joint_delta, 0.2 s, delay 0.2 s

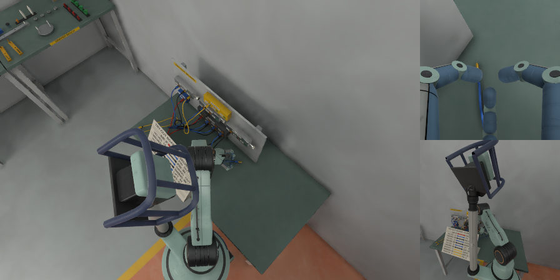R joints -49 48 104 -67 58 -75, 428 241 883, 50 -55 -68, -85 -15 -50, 24, tips 0 -20 133, 17 10 132, -17 10 133. Torso joints 304. Base. Camera 2 -66 2278, 28 32 -90, 72 -69 -2

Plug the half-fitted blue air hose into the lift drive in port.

R556565436505415756501t500500500i500500500m499501500 B500500500
